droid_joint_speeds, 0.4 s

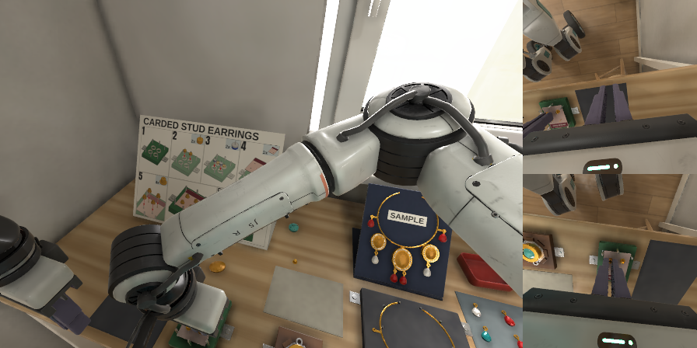R joints 101 -7 -109 100 -88 73 -50, 336 81 47, 13 -6 -99, 41 91 0, 6. L joints 114 68 -119 128 -87 80 -146, 349 286 89, 0 0 -100, 40 92 0, 15. Torso joints 282. Base. Camera 157 -10 516, 80 -9 -60, -11 -99 0

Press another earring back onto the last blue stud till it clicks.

[-0.01, 0.00, -0.01, 0.00, -0.01, -0.01, 0.00, 1.00, 0.00, 0.00, 0.00, 0.00, 0.00, 0.00, 0.00, 0.89, 0.000, 0.000, 0.000, 0.000]
